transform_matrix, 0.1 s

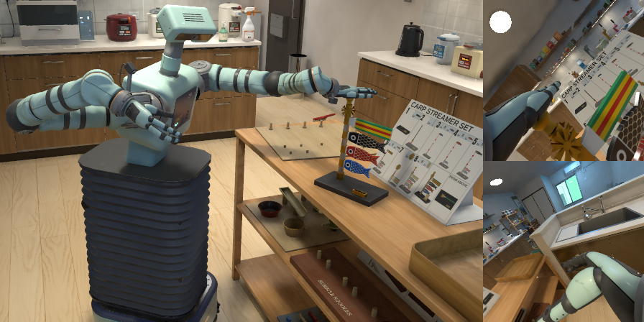R 296 -479 342, 72 57 -39, 53 -82 -21, 81, tips 13 -10 103, 18 89 104, 3 90 105. L 699 86 266, 36 32 -88, -66 -58 -48, 25, tips 47 -87 63, 22 -121 81, 3 -129 86. Base. Camera 748 -1523 732, -24 89 -39, 96 27 3
right matrix: 0.443 0.528 0.725 0.296 0.055 -0.823 0.565 -0.479 0.895 -0.211 -0.394 0.342; gripper: 0.081; thumb: 0.013 -0.010 0.103; index: 0.018 0.089 0.104; middle: 0.003 0.090 0.105
left matrix: 0.661 -0.660 0.356 0.699 -0.750 -0.581 0.315 0.086 -0.001 -0.476 -0.880 0.266; gripper: 0.025; thumb: 0.047 -0.087 0.063; index: 0.022 -0.121 0.081; middle: 0.003 -0.129 0.086
base: 0.000 0.000 0.000

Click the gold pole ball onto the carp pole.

right matrix: 0.444 0.528 0.724 0.296 0.055 -0.823 0.565 -0.479 0.894 -0.211 -0.395 0.342
left matrix: 0.661 -0.660 0.356 0.699 -0.750 -0.581 0.314 0.086 -0.001 -0.475 -0.880 0.264
